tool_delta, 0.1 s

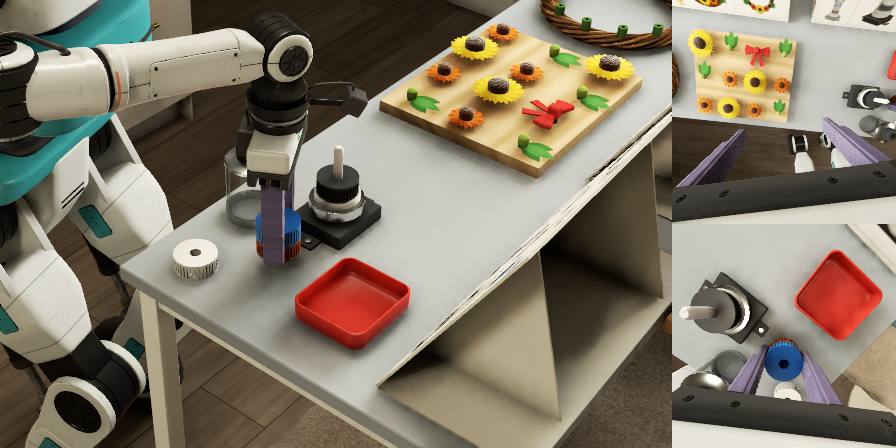R -46 846 1057, 0 100 0, -14 0 -99, 53. L 148 629 1394, 0 100 0, -40 0 -92, 128. Camera 889, 2 61 79, 100 -3 0

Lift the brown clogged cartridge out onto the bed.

R495507518500500500490 L500500500
